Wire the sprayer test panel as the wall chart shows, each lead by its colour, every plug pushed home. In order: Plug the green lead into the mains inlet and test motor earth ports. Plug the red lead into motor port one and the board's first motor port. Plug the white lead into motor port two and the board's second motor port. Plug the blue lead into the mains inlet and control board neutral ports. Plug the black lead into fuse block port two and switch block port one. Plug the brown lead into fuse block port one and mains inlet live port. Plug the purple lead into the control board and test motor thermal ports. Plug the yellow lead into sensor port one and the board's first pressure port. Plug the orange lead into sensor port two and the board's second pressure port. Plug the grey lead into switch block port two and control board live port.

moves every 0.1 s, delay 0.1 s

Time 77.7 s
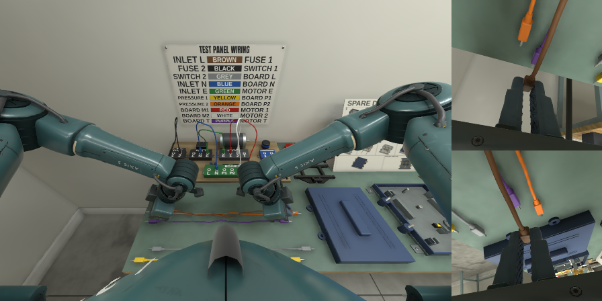C543 R549612303560580501514489598010e582533307 L444613303443582500506504400010e411534303 E500543

R474482519510510513500 L491493523504496485500
R473483519510509513500 L491495525504496485500
R472484520510510513500e500489498 L490495525504496485500e473495476
R470484520510510513500 L490495526505496485500
R469485520510509513500 L491495526505496485500
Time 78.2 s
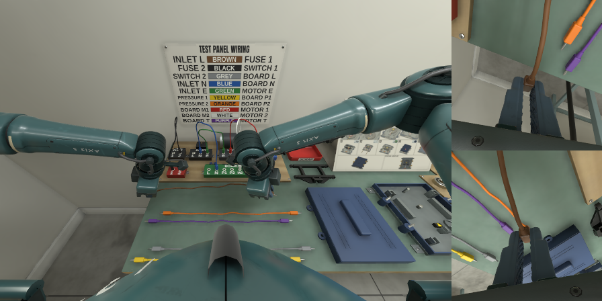C543 R535602313539592507536477591010e583526305 L439609316468595503515508401010e393529290 E500543

R467486522510509514500 L491494527505496485500
R467487522510510514500 L491493527504496485500
R466487522510510513500 L491491526504496485500
R465488523510510513500 L491490526504496485500
R464489523510509513500 L491488525504496485500
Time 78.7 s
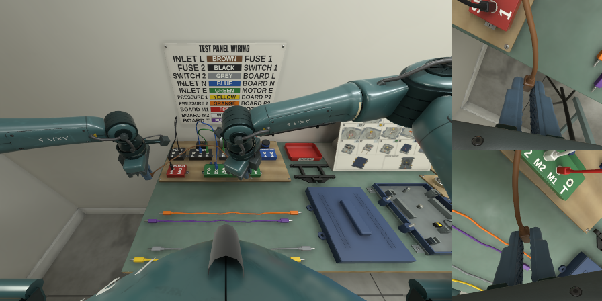C543 R517594325519596520557473577010e580524306 L434605331495599510525510404010e382531279 E500543

R465490523510509514500 L491485525504495485500
R465491523510510514500e485499503 L491483524505495486500
R465493523510510513500 L492483523505496486500
R464494523511509513500 L492483523504496485500
R465496522511509514500 L492483523504496485500
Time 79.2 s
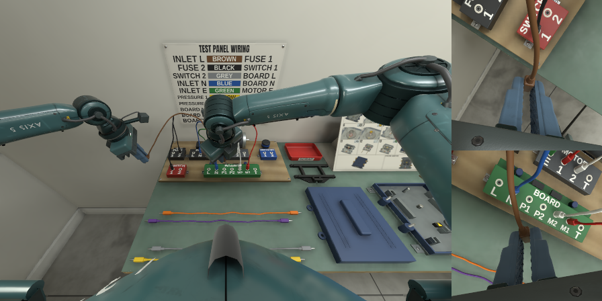C543 R498589338501593536576476560010e572524308 L430596343521596518535510407010e377533272 E500543

R466497522510510514500 L493485523504496485500
R466499522510510514500 L493488523504496485500
R467503521510509513500 L494493523504496485500
R468506521510509513500 L495498524505495485500
R469511522510509513500 L498506526505496486500
